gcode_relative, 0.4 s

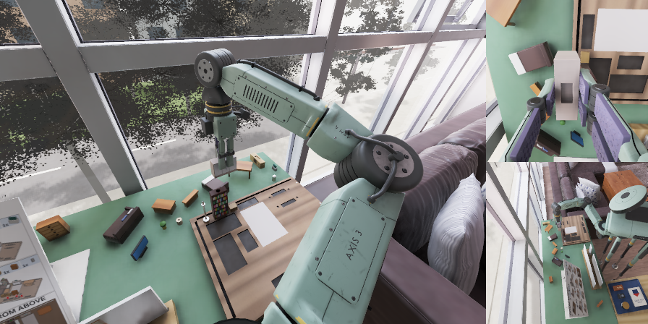R 687 22 208, 1 0 -100, -90 -44 -1, 25. Base. Head -4 37. Camera 243 -6 531, 80 -6 -60, -7 -100 0

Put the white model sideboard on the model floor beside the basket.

G91 G1 X-12.5 Y-57.8 Z-67.1 A-0.3 B0.4 C-0.8 S15.4
